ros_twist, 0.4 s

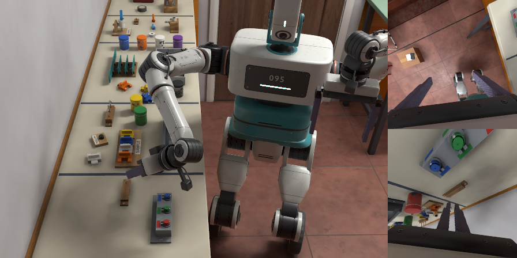R 510 -370 80, -21 -71 -67, 81 -51 28, 13. L 397 190 264, 0 0 -100, 0 -100 0, 128. Base. Camera 1429 26 1008, -77 -18 -61, -24 97 2

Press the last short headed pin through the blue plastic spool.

right_twist: {linear: {x: -0.030, y: -0.066, z: -0.067}, angular: {x: 0.13, y: 0.61, z: 0.38}}
right_gripper: {position: 0.013}
left_twist: {linear: {x: 0.000, y: 0.000, z: 0.000}, angular: {x: 0.00, y: 0.00, z: 0.00}}
left_gripper: {position: 0.128}
cmd_vel: {linear: {x: 0.000, y: 0.000}, angular: {z: 0.000}}
